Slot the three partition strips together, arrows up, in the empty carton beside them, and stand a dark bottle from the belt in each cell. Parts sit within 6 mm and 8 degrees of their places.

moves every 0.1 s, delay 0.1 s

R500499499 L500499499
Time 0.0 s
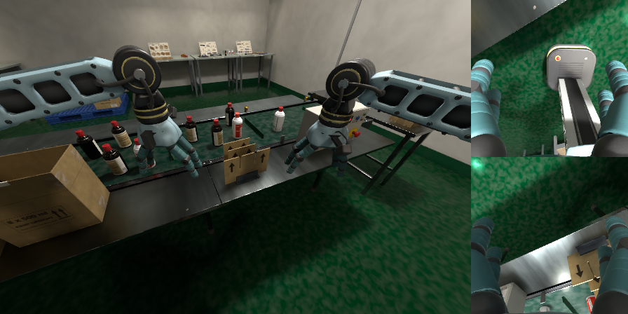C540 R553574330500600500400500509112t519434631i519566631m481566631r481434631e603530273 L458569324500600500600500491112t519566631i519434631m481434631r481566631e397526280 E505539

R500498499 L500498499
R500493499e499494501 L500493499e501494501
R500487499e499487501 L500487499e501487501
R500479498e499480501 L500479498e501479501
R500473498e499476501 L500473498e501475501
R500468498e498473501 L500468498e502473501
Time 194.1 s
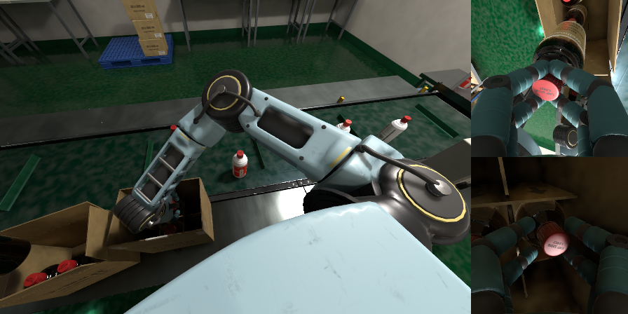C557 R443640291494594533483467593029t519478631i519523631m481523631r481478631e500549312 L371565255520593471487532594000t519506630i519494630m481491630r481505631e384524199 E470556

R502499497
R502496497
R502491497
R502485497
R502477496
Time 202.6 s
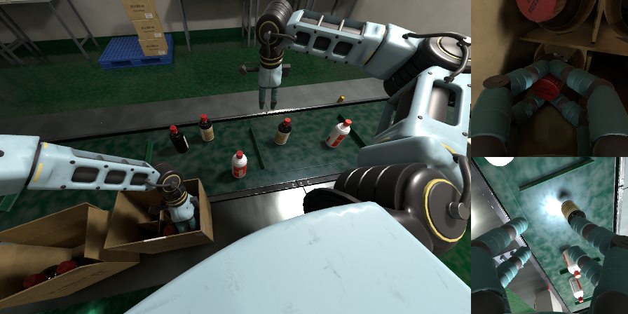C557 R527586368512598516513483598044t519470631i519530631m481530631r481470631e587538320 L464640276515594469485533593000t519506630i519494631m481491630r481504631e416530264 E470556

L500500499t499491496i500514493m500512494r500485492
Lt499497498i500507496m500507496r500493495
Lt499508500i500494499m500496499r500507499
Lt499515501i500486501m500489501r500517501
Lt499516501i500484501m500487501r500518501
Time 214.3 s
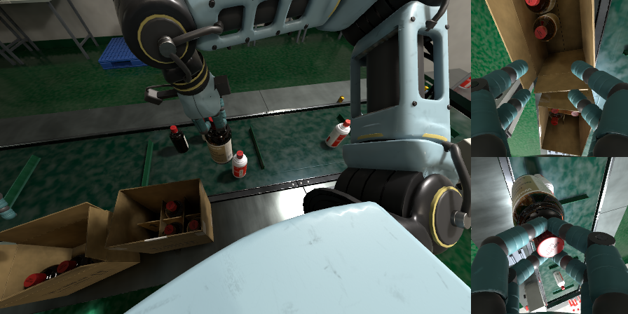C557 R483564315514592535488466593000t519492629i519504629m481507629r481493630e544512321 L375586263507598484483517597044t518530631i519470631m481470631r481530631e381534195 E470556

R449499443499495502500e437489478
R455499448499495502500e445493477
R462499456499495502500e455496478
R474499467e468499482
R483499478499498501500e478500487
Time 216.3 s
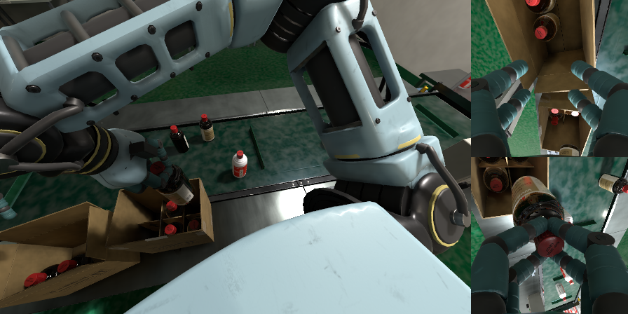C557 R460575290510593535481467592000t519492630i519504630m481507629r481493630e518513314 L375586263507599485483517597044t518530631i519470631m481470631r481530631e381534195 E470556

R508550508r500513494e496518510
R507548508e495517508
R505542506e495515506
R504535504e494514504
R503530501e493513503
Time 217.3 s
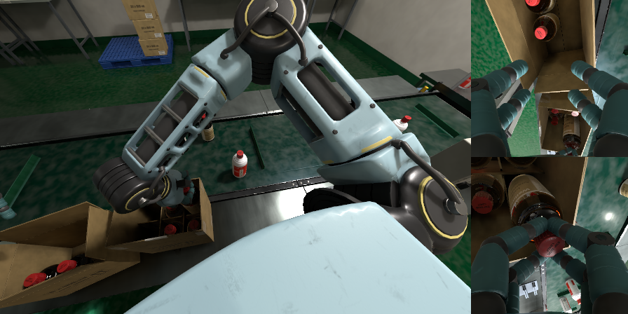C557 R463611294509593535481467593000t519492630i519505630m481507629r481493630e512526317 L375586263507599485483517597044t518530631i519470631m481470631r481530631e381534195 E470556

R502555499
R502551499
R502541499
R501529500
R501517499
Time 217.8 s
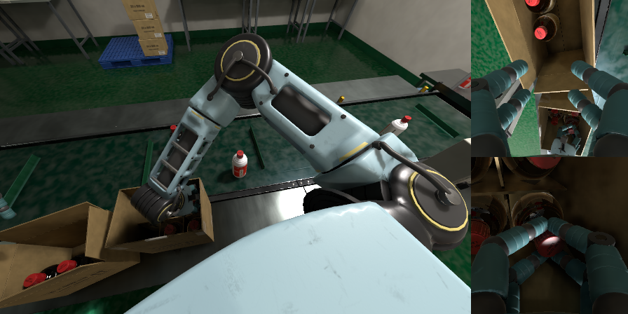C557 R463636294508594534481468593000t519492630i519505630m481507629r481493630e505540316 L375586263507599484483517597044t518530631i519470631m481470631r481530631e381534195 E470556

R501509499
R502503499
R502500500500500501500
hold
hold
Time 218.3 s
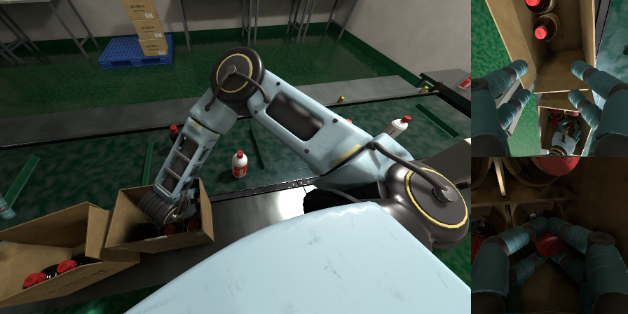C557 R462640294507594534481468593000t519492630i519505630m481507629r481493630e504542316 L375586263507599485483517597044t518530631i519470631m481470631r481530631e381534195 E470556

hold
R501500499t499505498i500490495m500491496r500510495
Rt499498500i500501499m500500499r500500499
Rt499489501i500513501m500511501r500489501
Rt500487501i500516501m500514501r500485501
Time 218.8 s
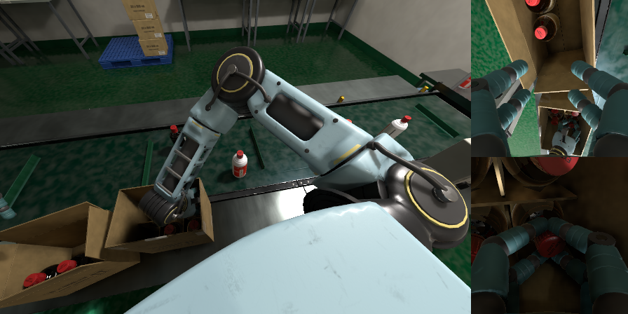C557 R462640295507594534481468593000t519490630i519506630m481509630r481493630e504542316 L375586263507599484483517597044t518530631i519470631m481470631r481530631e381534195 E470556

Rt500487501i500517501m500515501r500484501
Rt500494501i500514501m500512501
Rm500509500r500496500
Ri500506500m500507500
Rm500505500r500501500
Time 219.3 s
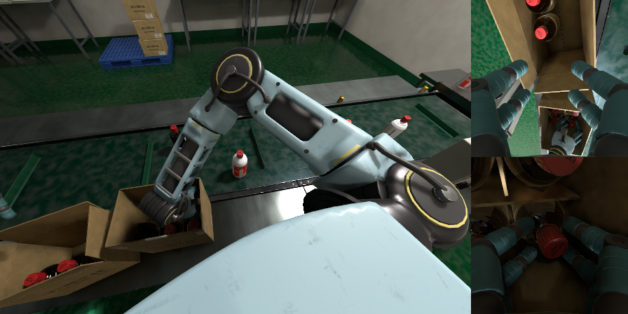C556 R462640294507594534481468593030t519477631i519523631m481524631r481477631e504542317 L375586263507599485483516597044t518530631i519470631m481470631r481530631e381534196 E470556

hold
Rm500502501
R501500501i500502500
Ri500501500m500501501
R501499500m500499500
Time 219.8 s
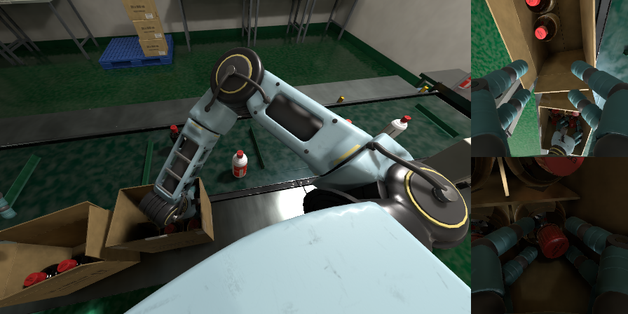C557 R462640294507594535481467593031t519477631i519524631m481526632r481478631e504542316 L375586263507599485483517597044t518530631i519470631m481470631r481530631e381534196 E470556

R501497499m500498500
R502492499i500501500m500497500
R502485497i500500499m500497500
R502477496i500499500
R502475495
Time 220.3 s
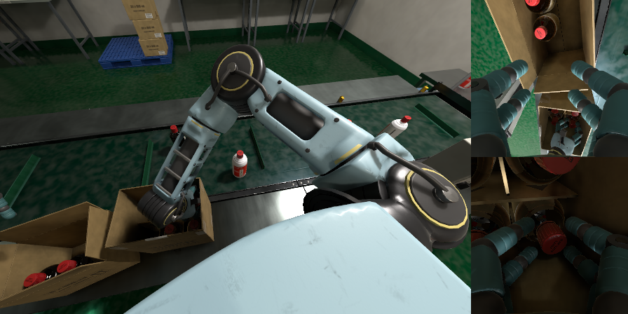C557 R463637293507594534481468593031t519477631i519524631m481523632r481478631e505539316 L375586263507598484483517597044t518530631i519470631m481470631r481530631e381534195 E470556

R502478495i500498500
R502485496
R502492498i500499500
hold
hold
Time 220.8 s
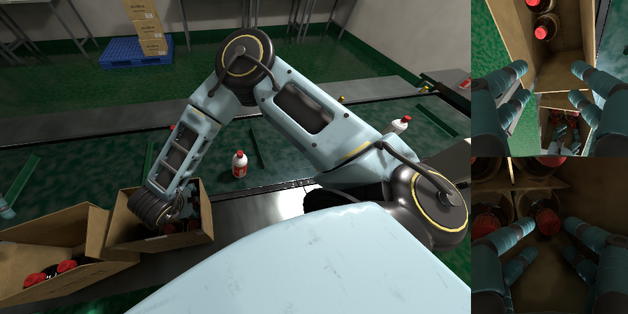C557 R463630292507594534481468593029t519477631i519522631m481523632r481478631e506536317 L375586263507599484483517597044t518530631i519470631m481470631r481530631e381534195 E470556

hold
R500494499t500493499i500508500m500507499r500492500
R498486497
R495473496
R492461495t500497500m500503500
R489448495500502500500
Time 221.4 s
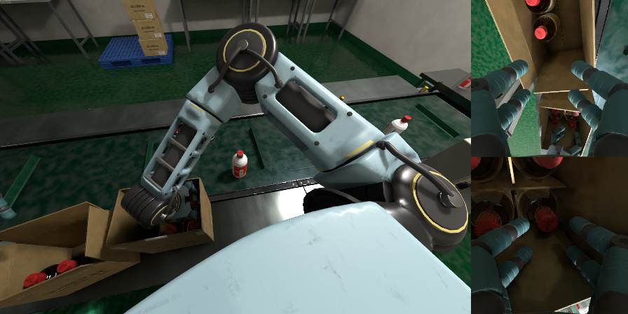C557 R461624291507594534481468593043t519471630i519529631m481529631r481471631e507532316 L375586263507599484483517597044t518530631i519470631m481470631r481530631e381534195 E470556

R488441495500504500500
R490444500499511500500
R494452506497520499500
R500466516496532499500
R505479523494541499500
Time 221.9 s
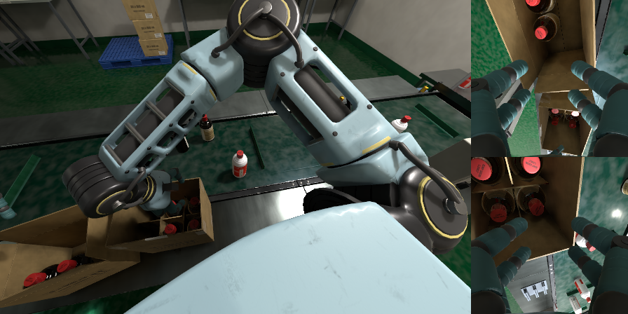C557 R457601291512594530496470595044t519470631i519530631m481530631r481470631e511524316 L375586263507599485483517597044t518530631i519470631m481470631r481530631e381534195 E470556

R509489530493549501500e517502513
R512495533493553502500e521504516
R513498535493556503500e527505518
R515499536493556504500e531507519
R516499538494556506500e537504518
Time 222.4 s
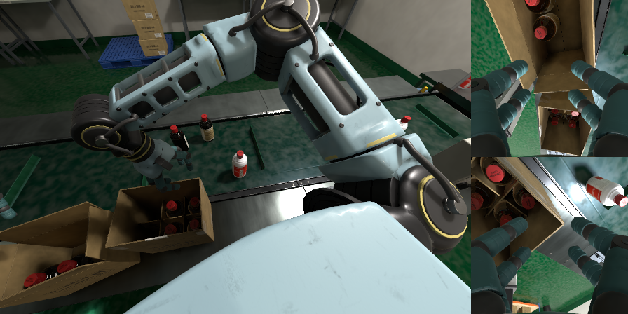C557 R461598304524597505564481574044t519470631i519530631m481530631r481470631e522526323 L375586263507599485483517597044t518530631i519470631m481470631r481530631e381534195 E470556

R516498539495556507500
R517498540496556508500
R518498541497557509500
R519499542499557509500
R519499544501556510500
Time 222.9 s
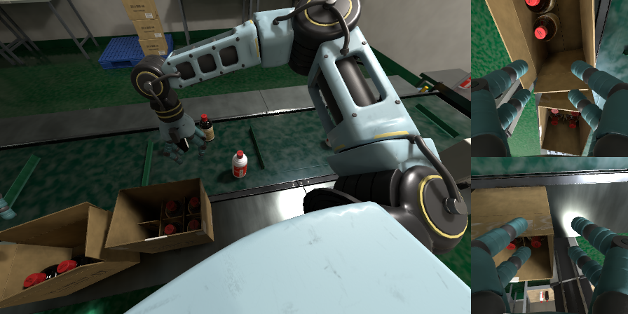C557 R467597321506598484600494500044t519470631i519530631m481530631r481470631e542527329 L375586263508599485483517597044t518530631i519470631m481470631r481530631e381534195 E470556

R520499545503556510500
R521498547505556510500e543496497
R522498550507557510500e539494494
R522498552509556510500e533492492
R523498556511556509500e527498494
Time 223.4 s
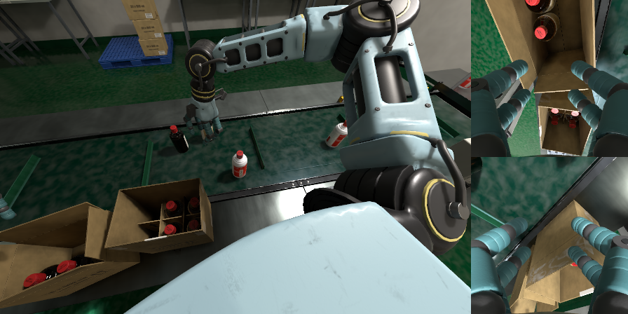C557 R474597340482598494571509430044t519470631i519530631m481530631r481470631e558526329 L375586262507599485483517597044t518530631i519470631m481470631r481530631e381534195 E470556

R523498558513554507500e518502497
R522499555513549505500e510507500
R519499549513542503500e501506502
R514499537510531501500e495502502
R509498525508521500500
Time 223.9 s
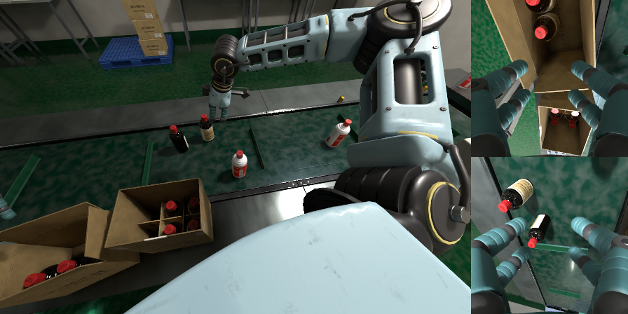C557 R483596366480593529496529404044t519470631i519530631m481530631r481470631e566527327 L375586263507599484483517597044t518530631i519470631m481470631r481530631e381534195 E470556

R505499513505511500500
hold
hold
hold
B500500501
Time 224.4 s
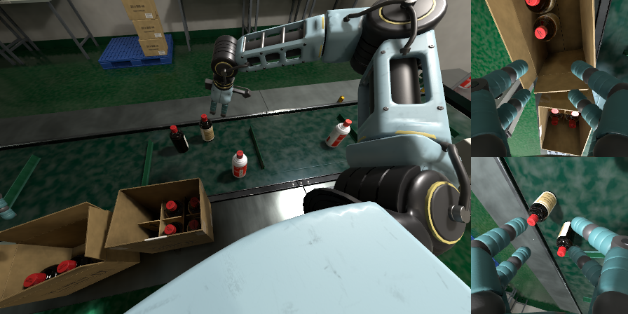C557 R485596372484592537483534408044t519470631i519530631m481530631r481470631e565527328 L375586263507599484483517597044t518530631i519470631m481470631r481530631e381534195 E470556

B503498510
B509496526
B515494543
B520492555
B522491563
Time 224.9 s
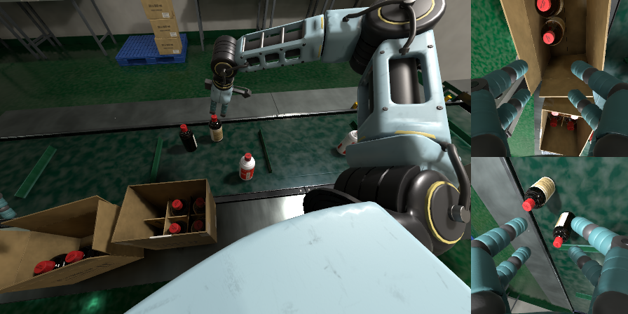C556 R485596372484592537483534408044t519470631i519530631m481530631r481470631e566527326 L374586263507599485483516597044t518530631i519470631m481470631r481530631e380534197 E470556

B522491564
B521491559
B517493548
B511495533
B505498516
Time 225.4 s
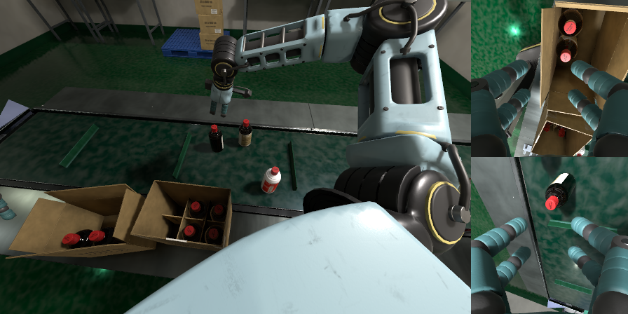C557 R485596371485592537483534408044t519470631i519530631m481530631r481470631e565527327 L375586262507598484483517597044t518530631i519470631m481470631r481530631e381534194 E470556

hold
hold
hold
hold
hold
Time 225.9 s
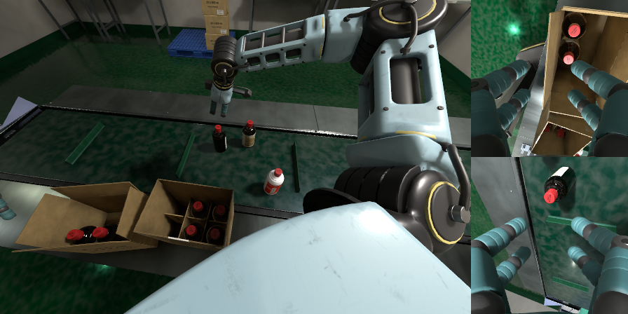C557 R485596372484592537483534408044t519470631i519530631m481530631r481470631e565527328 L375586263507599485483516597044t518530631i519470631m481470631r481530631e381534195 E470556

R500505502
R500510503
R499521507e493515507
R497531511e490521509
R495541515
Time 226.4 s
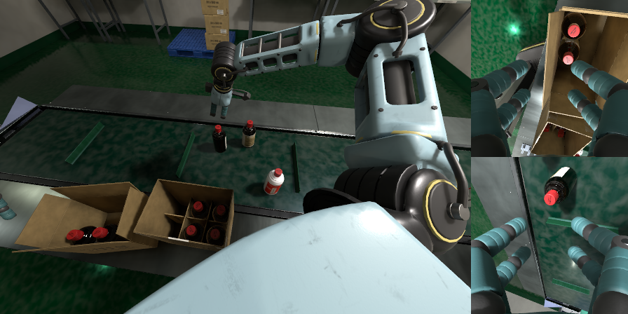C557 R484601374485592537483534408044t519470631i519530631m481530631r481470631e564529329 L375586263507599485483516597044t518530631i519470631m481470631r481530631e381534195 E470556

R494548517
R494551518501500500500
R494551518
R494547517
R495542514
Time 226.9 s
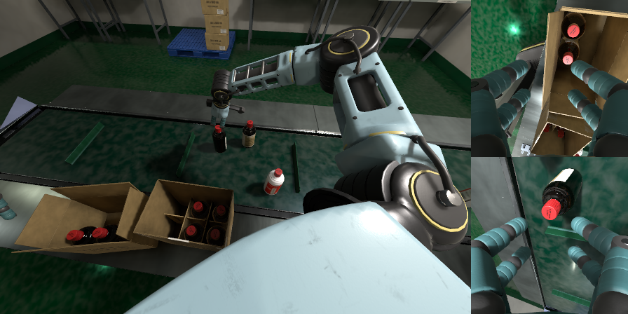C557 R481622381485592537483534408044t519470631i519530631m481530631r481470631e556539332 L375586262507599484483517597044t518530631i519470631m481470631r481530631e381534195 E470556

R497532511
R498522507
R500511503
hold
R501500500
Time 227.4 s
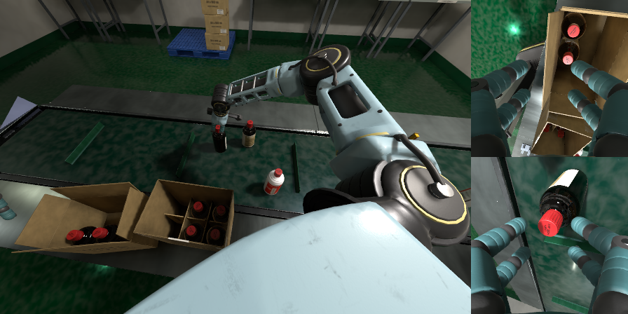C557 R480633385485592537483535408044t519470631i519530631m481530631r481470631e549547333 L375586262507599484483517597044t518530631i519470631m481470631r481530631e381534194 E470556

hold
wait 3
R501503500t500505500i500495500m500495500r500505500
R500507502
R499513504m500495500
R497517505t500504500i500495500m500495500r500505500
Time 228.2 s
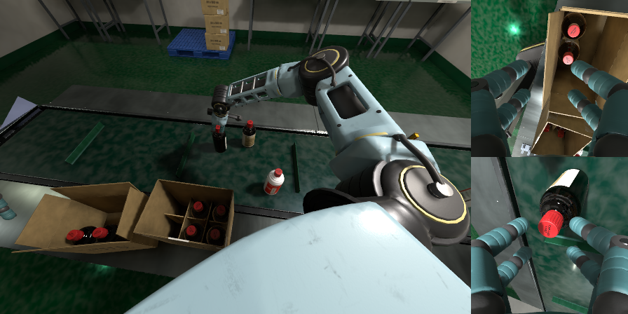C557 R480635386485592537483535408037t519474631i519527631m481526631r481473631e548549334 L375586262507599484483517597044t518530631i519470631m481470631r481530631e381534195 E470556

R497520506t500504500i500495500m500495500r500505500
R497519506501501500500t500504500m500495500
R498515505t500504500i500495500m500495500r500505500
R499509503t500504500i500496500m500495500r500504500
R500504501t500504500i500496500m500495500r500504500
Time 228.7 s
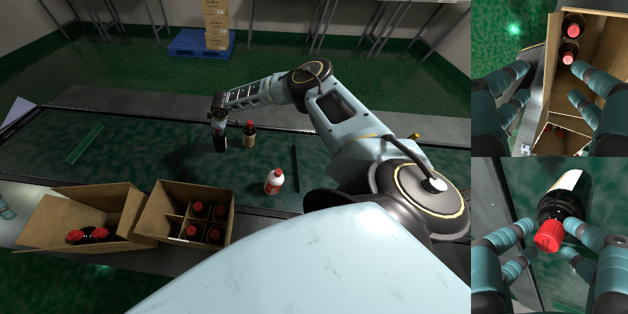C557 R478643389485592537482535408025t519479631i519521631m481520631r481479631e543555333 L375586262507599484483517597044t518530631i519470631m481470631r481530631e381534194 E470556

Rt500504500i500496500m500495500r500504500
Rt500504500i500496500m500495500r500504500
Rt500504500i500499500m500495500r500504500
Rt500504500i500501500m500495500r500504500
Rt500504500m500495500r500504500
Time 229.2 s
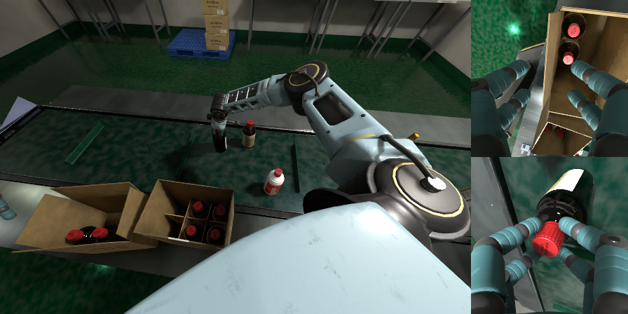C557 R478644389485591538482535408016t519485631i519518631m481513631r481485631e543555333 L375586262507599485483517597044t518530631i519470631m481470631r481530631e381534195 E470556

Rt500504500m500495500r500505500
Rt500504500m500499500r500499500
Rt500504500r500499500
Rt500502499i500495499m500494498r500505498
Rt500506497i500488496m500486494r500513495
Rt500505497m500487494
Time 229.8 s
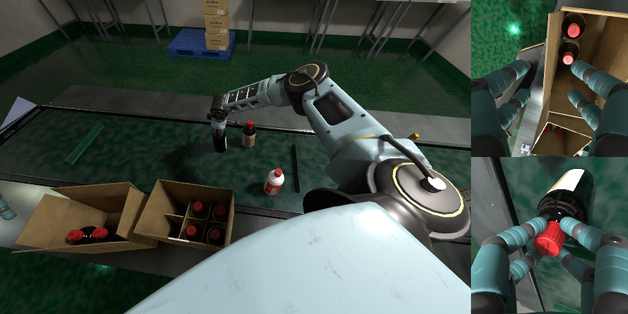C557 R478643389485591538482535408012t519490631i519518631m481510631r481487631e543555333 L375586262507599484483517597044t518530631i519470631m481470631r481530631e381534195 E470556

Rt500506497i500487495m500487494r500512495
Rt500506497r500512495
Ri500487495
hold
hold
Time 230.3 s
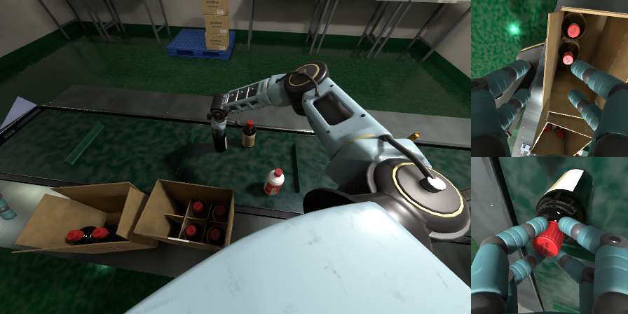C557 R478644389485592537483535408010t519491630i519517631m481506630r481490630e543555333 L375586262507599484483517597044t518530631i519470631m481470631r481530631e381534195 E470556

R501499500
hold
hold
R501496500
R501493500
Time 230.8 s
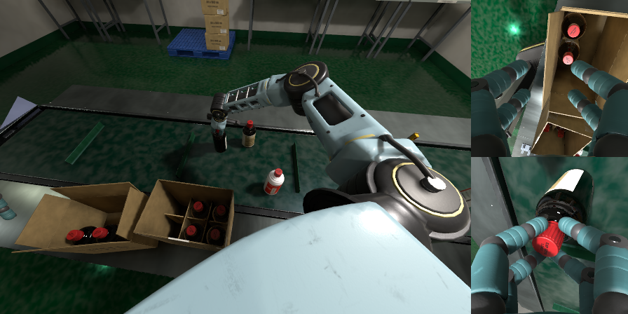C557 R478644389485592537483535408010t519491630i519517631m481506630r481490630e543555333 L375586262507599484483517597044t518530631i519470631m481470631r481530631e381534195 E470556

R501484500e500489501
R500474499t499507497i500488495m500487493r500512494e503483502
R500459498t499508497i500487495m500485492r500514493
R501444497t499509496i500486494m500483491r500515492
R501431498i500486494
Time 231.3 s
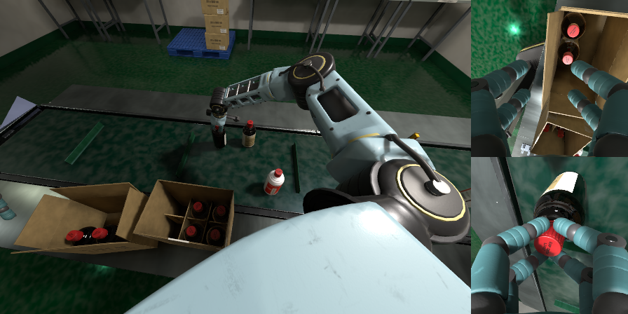C557 R478634389485591538482535408002t519493629i519511629m481505630r481493629e546547333 L375586262507598484483517597044t518530631i519470631m481470631r481530631e381534194 E470556

R501423498t499509496r500516492
R500420495
R499419491
R496421482
R494423474e504467491
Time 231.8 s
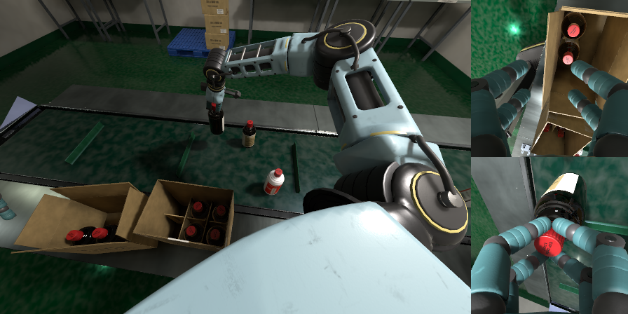C557 R477605388485591538482535408000t520494629i519511629m481505630r481493629e552536332 L375586262507598484483517597044t518530631i519470631m481470631r481530631e381534194 E470556

R491427465e501467489
R488431458e499468488
R487440450499499499500e496471488
R485449444
R484462438499500499500
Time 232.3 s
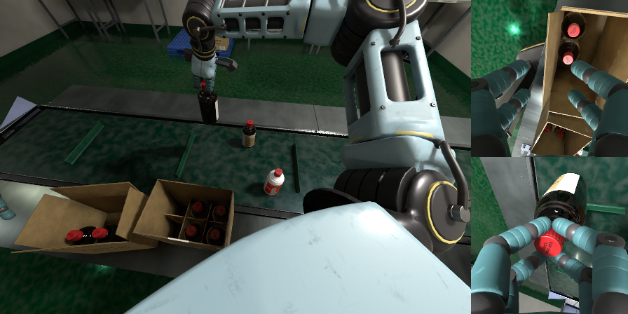C557 R473575374485591538482536408000t520495629i519511629m481505630r481493629e554522327 L375586262507598484483517597044t518530631i519470631m481470631r481530631e381534194 E470556

R482474433499500499500
R481485428498500498500
R480492425
R480497423
R480498422498500499500e470482486
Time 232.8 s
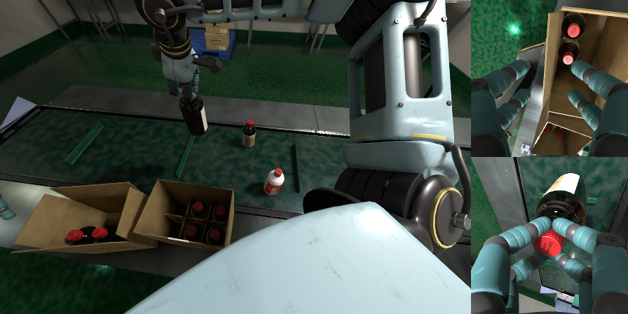C557 R465565345487592537483535408000t520495629i519511629m481505630r481493629e550513322 L375586262507598484483517597044t518530631i519470631m481470631r481530631e381534195 E470556

R480499422e466482483
R480498422498500498500e462483480
R481499423e460485478
R481498424498500499500e459487475
R483499432498500499500
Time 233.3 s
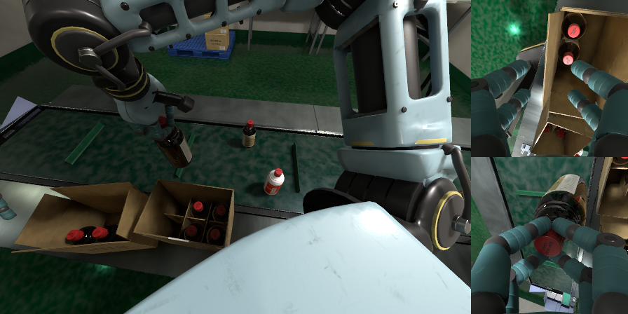C557 R456564313489592536483534408000t520495629i519511629m481505630r481493629e535505315 L375586263507598484483517597044t518530631i519470631m481470631r481530631e381534195 E470556

R486498442
R491499457
R494498471
R498498484
R500498493
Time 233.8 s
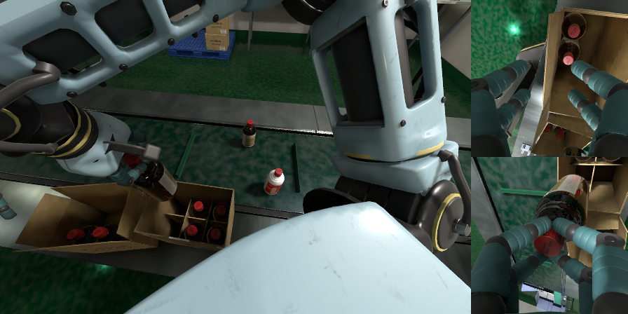C557 R450565289490593535484533407000t520495629i519511629m481505630r481493629e523502306 L375586263507599484483517597044t518530631i519470631m481470631r481530631e381534195 E470556

hold
hold
hold
hold
hold
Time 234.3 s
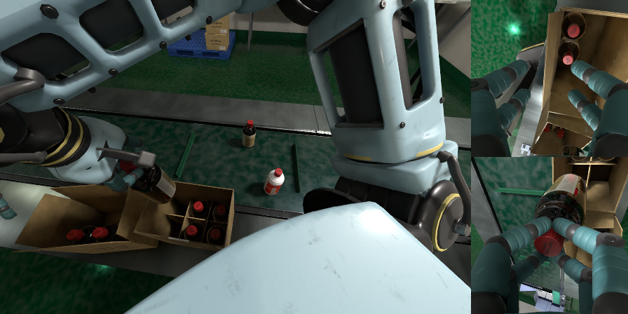C557 R449565288490593535484533407000t520495629i519511629m481505630r481493629e522502305 L375586263507599484483517597044t518530631i519470631m481470631r481530631e381534195 E470556

R503498499
hold
hold
hold
R502505499
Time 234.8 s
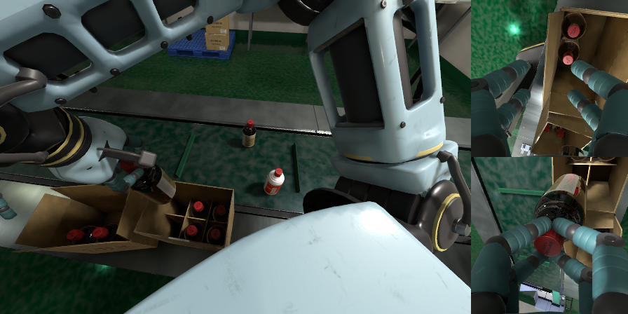C557 R450565288490593535484533407000t520495629i519511629m481505630r481493629e522502305 L375586263507599484483517597044t518530631i519470631m481470631r481530631e381534195 E470556

R501513500t499507497i500487495m500484492r500514493
R500527502500500501500
R499538504i500488496m500485493r500513494
R498547506t499507497
R497551507500499501500
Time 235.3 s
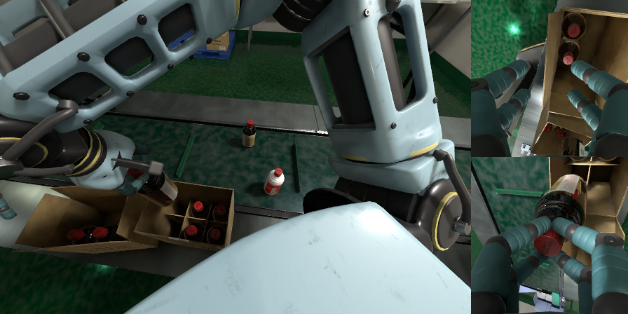C557 R449575290489593535483533407000t520494629i519511629m481505630r481493630e519505307 L375586263507599485483517597044t518530631i519470631m481470631r481530631e381534195 E470556

R497551507
R498548507
R500541505
R501535503
R501530501
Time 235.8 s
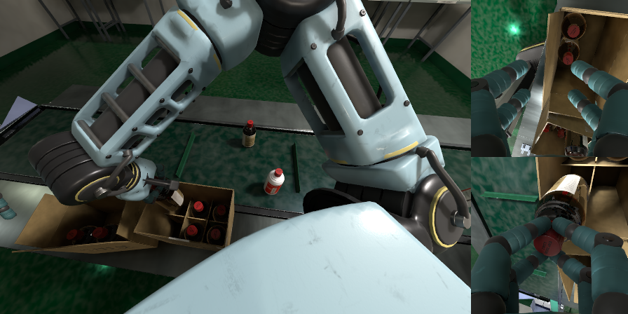C557 R447595293489593534484532407000t520494630i519511630m481504630r481492630e514511309 L375586263507599484483517597044t518530631i519470631m481470631r481530631e381534195 E470556

R501530500
R502536500
R502544499500500500500
R502551499
R502555500500500499500e480538503
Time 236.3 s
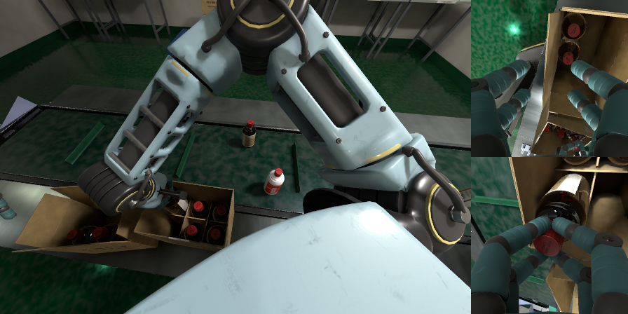C557 R447614293489593534484532407000t520494630i519511630m481504630r481492630e505521309 L375586263507599485483517597044t518530631i519470631m481470631r481530631e381534195 E470556

R503555500e484548509
R503551499500500499500e490554513
R503541499e496548512
R503529499e499541509
R503517499e502527507
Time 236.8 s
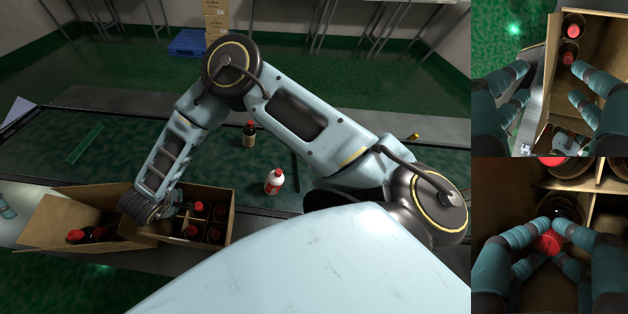C557 R447635293491594534485532407000t520494630i519511630m481504630r481492630e501538312 L375586263507599485483517597044t518530631i519470631m481470631r481530631e381534195 E470556

R502509499e502520505
Re502509503
hold
hold
hold
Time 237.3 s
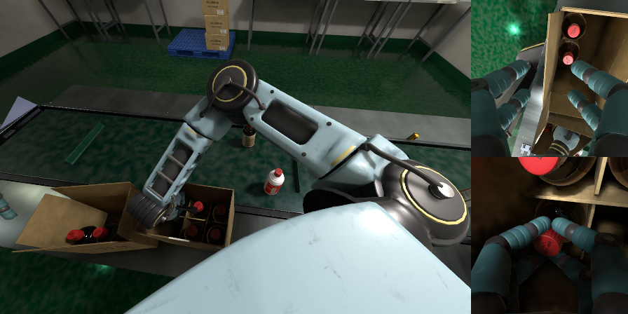C557 R447640293490594534484532407000t520494630i519510630m481504630r481492630e502546315 L375586263507599484483517597044t518530631i519470631m481470631r481530631e381534195 E470556

hold
R502501500t499505497i500491496m500489494r500512495
Rt499497500i500499499m500500498r500501498
Rt499487501i500508501m500513500r500490500
Rt499485501i500512502m500518501r500486501
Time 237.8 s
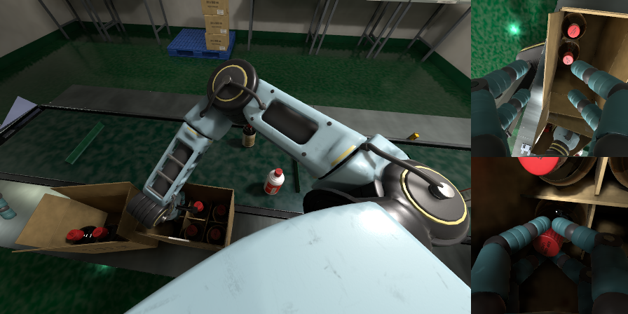C557 R447640293490594534484532407002t520493630i519510629m481504630r481492630e502546315 L375586263507599484483517597044t518530631i519470631m481470631r481530631e381534195 E470556

Rt499485501i500513502m500519501r500485501
Ri500508501m500511501r500488501
Rt500493500i500503500m500504500r500495500
Rt500495500r500500501
Rr500502500
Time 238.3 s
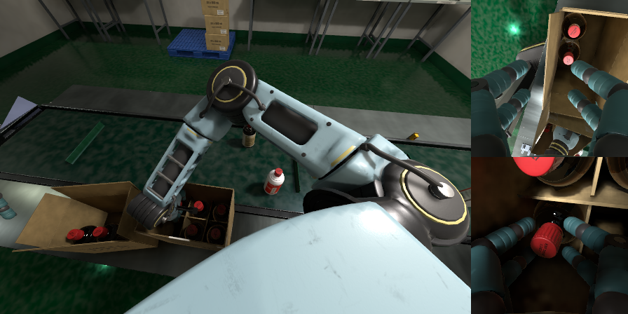C557 R447640293490593534484533407029t519477631i519523631m481523631r481476631e502546315 L375586263507599485483516597044t518530631i519470631m481470631r481530631e381534196 E470556

Rt500501500i500496499m500496499r500504499e503504503
R501498501t500507498i500490497m500490497r500509497e505508505
Rt500510497i500484495m500485495r500514495e504511505
R501499500t500499501i500503501m500503501r500498501
R501500498t500494502
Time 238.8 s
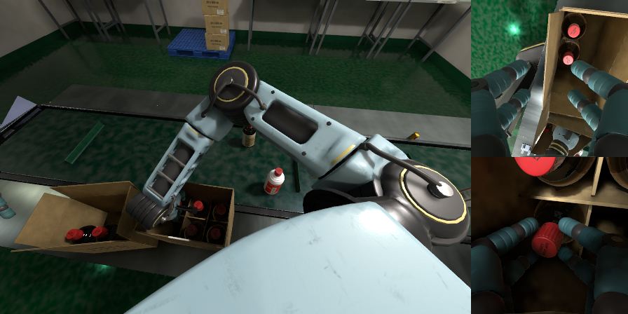C557 R447640293490593534484533407016t519483629i519515629m481515629r481483629e503548316 L375585263507599485483517597044t518530631i519470631m481470631r481530631e381534196 E470556

R502498497t500491503r500491503
R501492497r500495501
R501485497t500499500r500499500
R501477496t500501499
R501475495t500502499
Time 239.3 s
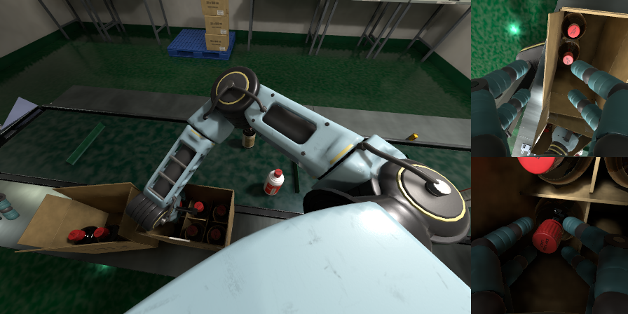C557 R447638292490593534484532407029t519476632i519522631m481522631r481477631e503548316 L375587263507599484483517597044t518530631i519470631m481470631r481530631e381534195 E470556

R501477495
R501485496
R501492498
R501497499
hold
